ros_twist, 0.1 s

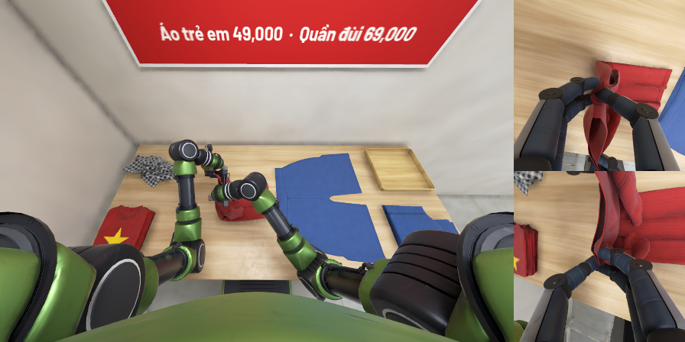R 389 155 1014, 22 34 -91, 21 -93 -30, 0, tips 0 -6 145, 12 5 147, -12 3 147. L 517 181 1008, 17 2 -98, 14 -99 0, 0, tips 0 3 140, 12 -8 145, -12 -6 144. Base. Head 0 57. Camera 103 0 1678, 54 0 -84, 0 -100 0

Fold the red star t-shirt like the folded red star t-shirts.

right_twist: {linear: {x: -0.003, y: -0.062, z: -0.003}, angular: {x: 0.00, y: 0.00, z: 0.00}}
right_gripper: {position: 0.000}
right_thumb: {thumb_x: 0.000, thumb_y: 0.000, thumb_z: 0.000}
right_index: {index_x: 0.000, index_y: 0.000, index_z: 0.000}
right_middle: {middle_x: 0.000, middle_y: 0.000, middle_z: 0.000}
left_twist: {linear: {x: 0.000, y: -0.062, z: -0.003}, angular: {x: 0.00, y: 0.00, z: 0.00}}
left_gripper: {position: 0.000}
left_thumb: {thumb_x: 0.000, thumb_y: 0.000, thumb_z: 0.000}
left_index: {index_x: 0.000, index_y: 0.000, index_z: 0.000}
left_middle: {middle_x: 0.000, middle_y: 0.000, middle_z: 0.000}
cmd_vel: {linear: {x: 0.000, y: 0.064}, angular: {z: 0.00}}
head: {pan: 0.00, tilt: 0.00}
